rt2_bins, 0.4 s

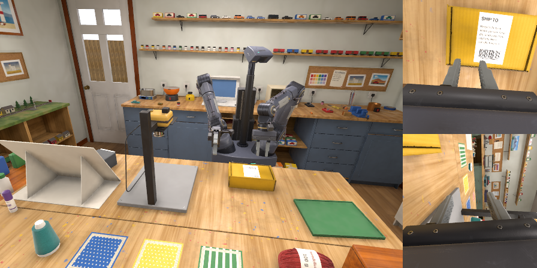R 491 -203 156, 98 0 -21, 21 0 98, 60. L 491 37 141, 25 0 -97, 0 -100 0, 32. Base. Camera 1434 -185 627, -92 -9 -39, -11 99 3

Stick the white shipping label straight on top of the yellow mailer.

0 128 128 128 128 128 128 116 115 186 154 128 128 128 71 128 128 128
